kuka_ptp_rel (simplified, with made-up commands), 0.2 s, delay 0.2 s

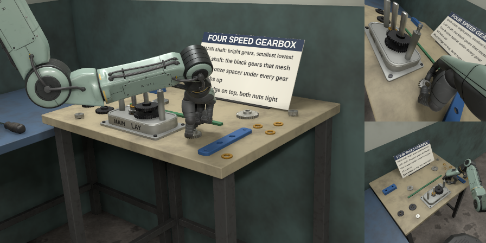R joints 37 13 85 36 -89 -64, 537 -182 5, -6 10 -99, 85 52 0, 8, tips 23 37 128, 23 77 130, 8 52 81, -13 49 72. Torso joints 690. Base. Camera -426 -1104 494, 67 67 -32, 69 -72 -6

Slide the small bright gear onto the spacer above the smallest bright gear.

PTP_REL {A1 0.02, A2 -0.02, A3 0.76, A4 0.01, A5 -0.58, A6 0.41}
GRIP(0.0)
SET_middle({middle_x 0.0, middle_y 1.2, middle_z -1.7})
SET_ring({ring_x 0.0, ring_y 0.9, ring_z -2.0})
